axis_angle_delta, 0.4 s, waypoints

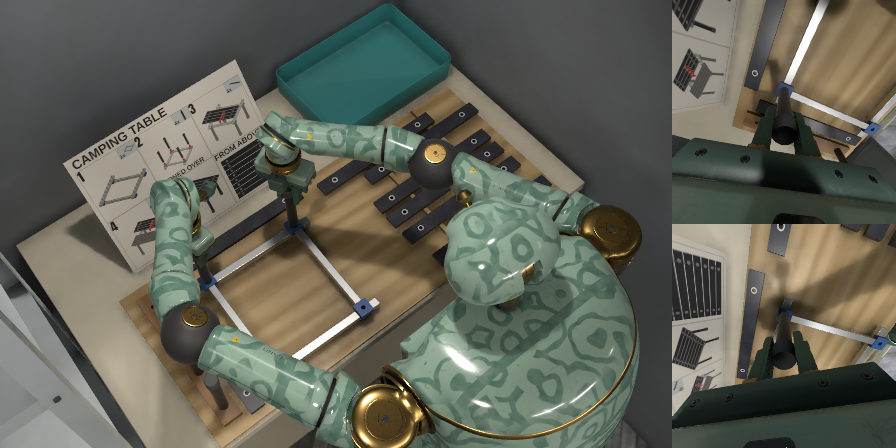R 593 41 170, 0 0 -100, -88 -47 0, 26. L 598 268 168, 0 0 -100, -99 -16 0, 25. Base. Camera -181 475 1557, 41 -29 -86, -62 -79 -3

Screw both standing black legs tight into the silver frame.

right position: -0.2 0.2 -0.1; rotation: -0.01 0.01 -1.00 17.2; gripper: 1.5
left position: -0.1 -0.5 -0.1; rotation: 0.00 0.00 -1.00 51.6; gripper: 1.5
base: 0.0 0.0 0.0
